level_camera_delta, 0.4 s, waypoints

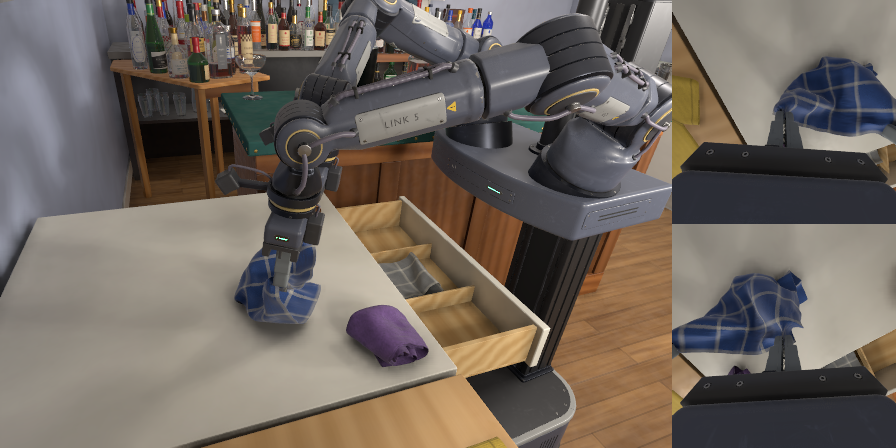R -36 386 692, -12 99 2, 15 0 99, 2. L -63 386 522, -14 99 6, 10 -4 99, 2. Base. Camera 1301, 2 49 87, 100 -4 0

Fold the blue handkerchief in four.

R480441516501488505499 L498442506497493504498 B500500500
